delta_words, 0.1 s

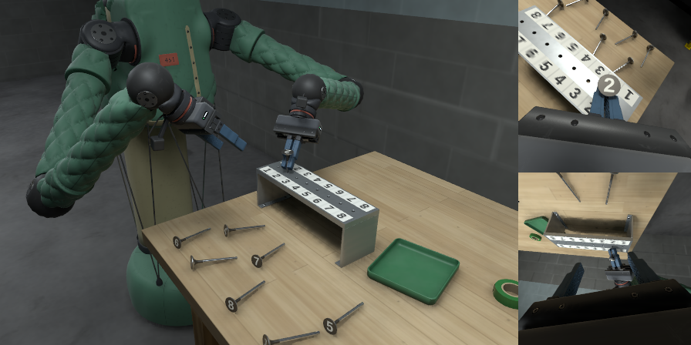R -74 356 866, 65 70 29, -61 27 74, 80. L 62 455 968, -30 70 -64, -91 0 42, 5. Camera 586, -1 44 90, 100 2 0

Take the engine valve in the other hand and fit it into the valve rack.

R right 0 tipaway 0 L down 4 away 1 close 5
